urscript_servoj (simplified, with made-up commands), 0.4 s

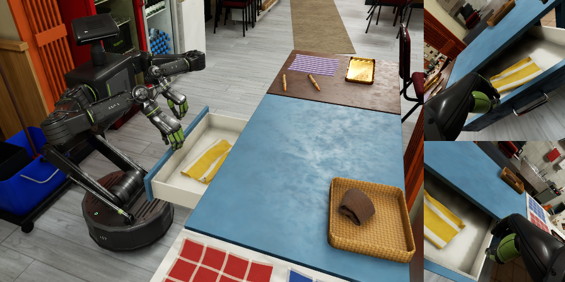R joints 112 58 -96 116 74 -77 61, 488 -227 900, 0 0 -100, 100 -2 0, 34, tips 15 22 124, 21 71 125, 4 72 125, -13 72 122, -27 74 110. L joints 90 25 -82 136 54 -108 102, 374 43 840, 9 1 -100, -100 0 -9, 0, tips 16 -44 124, 21 -56 126, 4 -50 125, -13 -51 122, -28 -53 109. Torso joints 233. Base. Camera 1051 -1153 1661, -32 75 -58, 92 38 -3
right: servoj([1.9495, 1.0083, -1.6720, 2.0244, 1.2844, -1.3511, 1.0711])
right: rq_move(164)
right: set_thumb([0.015, 0.022, 0.124])
right: set_index([0.021, 0.071, 0.125])
right: set_middle([0.004, 0.072, 0.125])
right: set_ring([-0.013, 0.072, 0.122])
right: set_little([-0.027, 0.074, 0.110])
left: servoj([1.5725, 0.4409, -1.4275, 2.3708, 0.9502, -1.8913, 1.7730])
left: rq_move(255)
left: set_thumb([0.016, -0.044, 0.124])
left: set_index([0.021, -0.056, 0.126])
left: set_middle([0.004, -0.050, 0.125])
left: set_ring([-0.013, -0.051, 0.122])
left: set_little([-0.028, -0.053, 0.109])
set_torso([0.233])
set_base([0.000, 0.000, 0.0000])

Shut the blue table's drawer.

right: servoj([1.9993, 1.0792, -1.6705, 2.0343, 1.3375, -1.3694, 0.9975])
left: servoj([1.5945, 0.2244, -1.6819, 2.4115, 0.8815, -1.9098, 2.1033])
left: set_thumb([0.016, -0.048, 0.123])
left: set_index([0.021, -0.052, 0.124])
left: set_middle([0.004, -0.049, 0.124])
left: set_little([-0.027, -0.053, 0.109])
set_torso([0.230])
